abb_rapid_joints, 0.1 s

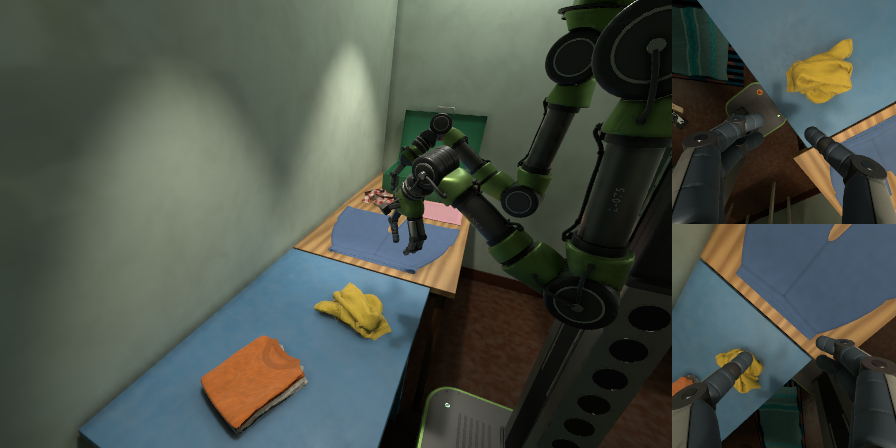R joints 18 -2 128 38 -93 128, 481 -269 352, 17 0 -99, -70 -71 -12, 69, tips 0 -43 145, 12 43 147, -12 43 147. L joints -17 -12 136 15 -87 160, 392 100 333, -1 0 -100, 75 -66 -1, 44, tips 0 31 146, 12 -30 147, -12 -30 147. Torso joints 809. Base. Camera 273 810 742, 36 -81 -46, -91 -41 2
T_ROB_R: MoveAbsJ [17.9,-2.3,128.3,37.6,-93.5,128.2], vmax, fine, tool0;
T_ROB_R: g_MoveTo 69.0;
T_ROB_R: Set_thumb [0.0,-43.5,145.2];
T_ROB_R: Set_index [11.5,42.6,146.6];
T_ROB_R: Set_middle [-11.5,42.6,146.6];
T_ROB_L: MoveAbsJ [-16.6,-11.9,136.2,15.5,-87.3,159.9], vmax, fine, tool0;
T_ROB_L: g_MoveTo 43.9;
T_ROB_L: Set_thumb [0.0,31.3,145.5];
T_ROB_L: Set_index [11.5,-29.7,146.5];
T_ROB_L: Set_middle [-11.5,-29.7,146.5];
Set_torso [809.2];
Set_base [0.0,0.0,0.0];

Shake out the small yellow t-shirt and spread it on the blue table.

T_ROB_R: MoveAbsJ [18.1,-2.7,128.9,37.9,-93.6,128.1], vmax, fine, tool0;
T_ROB_R: g_MoveTo 69.2;
T_ROB_R: Set_thumb [0.0,-43.8,145.2];
T_ROB_R: Set_index [11.5,42.9,146.6];
T_ROB_R: Set_middle [-11.5,42.9,146.6];
T_ROB_L: MoveAbsJ [-16.9,-12.3,136.8,15.2,-87.2,160.1], vmax, fine, tool0;
T_ROB_L: g_MoveTo 43.6;
T_ROB_L: Set_thumb [0.0,31.5,145.2];
T_ROB_L: Set_index [11.5,-29.5,146.6];
T_ROB_L: Set_middle [-11.5,-29.5,146.6];
Set_base [15.4,5.1,-0.8];
